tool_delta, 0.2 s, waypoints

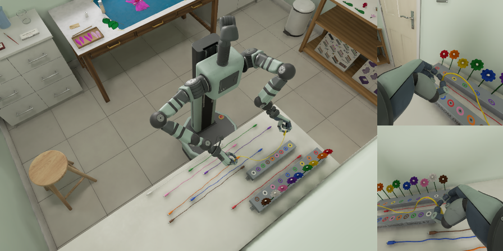R 237 1397 591, 84 50 20, 23 -1 -97, 0, tips 14 30 90, 16 44 92, 5 37 55, -9 35 49. L 542 1401 759, 6 50 -86, -100 -1 -7, 0, tips 14 -30 91, 16 -45 92, 6 -37 55, -8 -36 49. Base. Camera 1570, -2 86 50, 100 3 0

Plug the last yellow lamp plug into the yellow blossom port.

R501499500500500500500t500504498i501496498m500500500r500500499 L500499499500500500500t501496498i501504498m500500499r500500500 B498531512
